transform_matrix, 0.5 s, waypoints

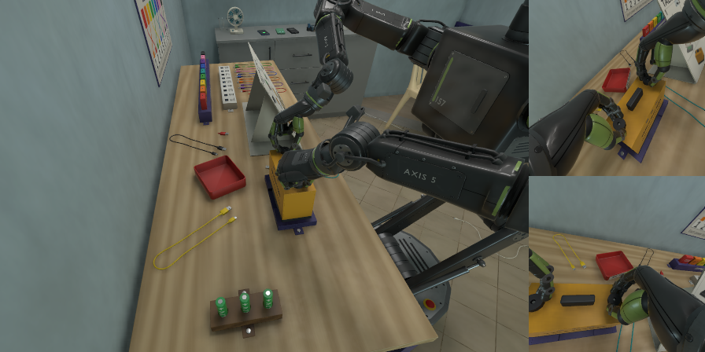R 509 -70 138, 11 28 -95, 90 -43 -2, 18, tips 17 30 124, 23 63 125, 6 63 124, -10 42 60, -22 40 55. L 511 68 140, -17 -25 -95, -82 57 -1, 18, tips 15 -30 124, 23 -62 125, 6 -64 125, -10 -42 56, -22 -42 51. Base. Camera 671 503 566, -13 -73 -67, -98 18 0
right matrix: 0.417 0.901 0.115 0.509 0.857 -0.432 0.281 -0.070 0.303 -0.019 -0.953 0.138; gripper: 0.018; thumb: 0.017 0.030 0.124; index: 0.023 0.063 0.125; middle: 0.006 0.063 0.124; ring: -0.010 0.042 0.060; little: -0.022 0.040 0.055
left matrix: -0.548 -0.820 -0.166 0.511 -0.781 0.572 -0.251 0.068 0.301 -0.008 -0.954 0.140; gripper: 0.018; thumb: 0.015 -0.030 0.124; index: 0.023 -0.062 0.125; middle: 0.006 -0.064 0.125; ring: -0.010 -0.042 0.056; little: -0.022 -0.042 0.051
base: 0.000 0.000 0.000

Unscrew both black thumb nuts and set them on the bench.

right matrix: -0.103 0.993 -0.056 0.511 0.942 0.116 0.314 -0.072 0.319 -0.021 -0.948 0.138; gripper: 0.002; thumb: 0.018 0.052 0.117; index: 0.022 0.052 0.122; middle: 0.006 0.056 0.121; ring: -0.010 0.043 0.057; little: -0.021 0.041 0.052
left matrix: -0.100 -0.994 -0.035 0.510 -0.951 0.106 -0.291 0.068 0.293 0.004 -0.956 0.140; gripper: 0.003; thumb: 0.016 -0.044 0.120; index: 0.022 -0.055 0.123; middle: 0.006 -0.055 0.122; ring: -0.010 -0.043 0.056; little: -0.021 -0.042 0.051
